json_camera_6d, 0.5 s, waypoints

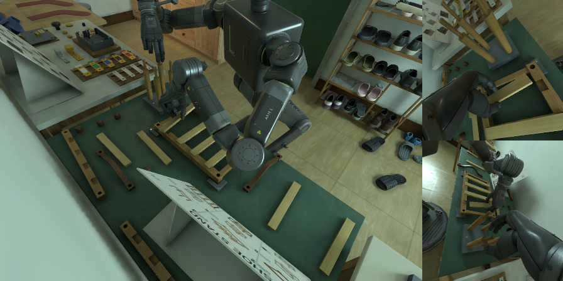R -206 -336 850, -7 65 75, 28 74 -61, 34, tips 15 22 124, 24 71 125, 6 72 125, -10 40 66, -22 39 60. L -126 -98 822, 12 76 64, 83 27 -48, 22, tips 15 -27 124, 24 -64 126, 6 -65 125, -10 -43 56, -22 -42 51. Base. Camera 635, 7 -66 -75
{"right": {"position": [-0.206, -0.336, 0.850], "rotation": [0.957, -0.169, 0.236, 0.282, 0.737, -0.615], "gripper": 0.034, "thumb": [0.015, 0.022, 0.124], "index": [0.024, 0.071, 0.125], "middle": [0.006, 0.072, 0.125], "ring": [-0.010, 0.040, 0.066], "little": [-0.022, 0.039, 0.060]}, "left": {"position": [-0.126, -0.098, 0.822], "rotation": [0.540, -0.587, 0.603, 0.833, 0.272, -0.482], "gripper": 0.022, "thumb": [0.015, -0.027, 0.124], "index": [0.024, -0.064, 0.126], "middle": [0.006, -0.065, 0.125], "ring": [-0.010, -0.043, 0.056], "little": [-0.022, -0.042, 0.051]}, "base": [0.000, 0.000, 0.000]}

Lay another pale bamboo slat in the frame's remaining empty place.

{"right": {"position": [-0.206, -0.336, 0.850], "rotation": [0.957, -0.170, 0.235, 0.282, 0.736, -0.615], "gripper": 0.034, "thumb": [0.015, 0.022, 0.124], "index": [0.024, 0.070, 0.125], "middle": [0.006, 0.072, 0.125], "ring": [-0.010, 0.041, 0.066], "little": [-0.021, 0.039, 0.060]}, "left": {"position": [-0.107, -0.099, 0.835], "rotation": [0.660, -0.513, 0.548, 0.743, 0.340, -0.577], "gripper": 0.007, "thumb": [0.015, -0.037, 0.121], "index": [0.023, -0.059, 0.124], "middle": [0.006, -0.060, 0.124], "ring": [-0.010, -0.042, 0.056], "little": [-0.021, -0.041, 0.051]}, "base": [0.000, 0.000, 0.000]}
